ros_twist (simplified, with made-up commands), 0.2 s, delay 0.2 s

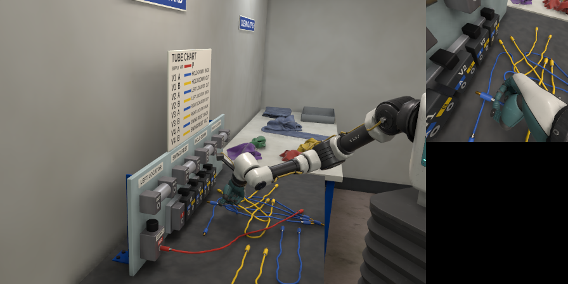R 358 -612 898, 51 -6 -86, -60 -74 -31, 0, tips 18 35 107, 19 50 108, 7 45 63, -10 43 56, -22 42 51. Base. Camera 940 564 1510, -40 -88 -26, -91 41 3

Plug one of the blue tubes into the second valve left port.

twist: {linear: {x: 0.019, y: -0.014, z: -0.010}, angular: {x: 0.00, y: -0.05, z: -0.04}}
gripper: {position: 0.000}
thumb: {thumb_x: 0.005, thumb_y: 0.011, thumb_z: -0.009}
index: {index_x: 0.005, index_y: -0.010, index_z: -0.014}
middle: {middle_x: 0.000, middle_y: 0.000, middle_z: 0.000}
ring: {ring_x: 0.000, ring_y: 0.000, ring_z: 0.000}
little: {little_x: 0.000, little_y: 0.000, little_z: 0.000}
cmd_vel: {linear: {x: 0.000, y: 0.000}, angular: {z: 0.00}}
